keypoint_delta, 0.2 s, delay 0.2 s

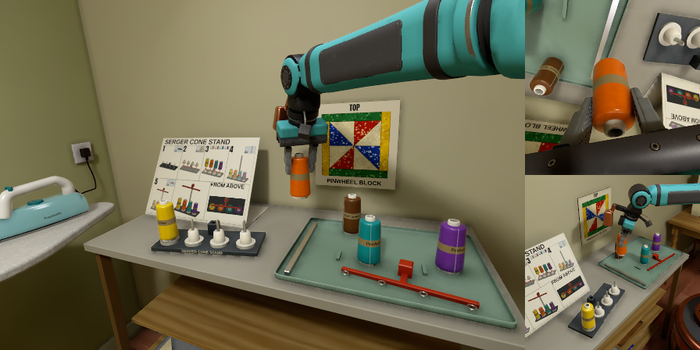R 82 165 682, -4 95 30, -99 0 -15, 47. Camera 379, -2 25 97, 100 6 0

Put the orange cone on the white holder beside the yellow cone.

R385502510477499505500499492
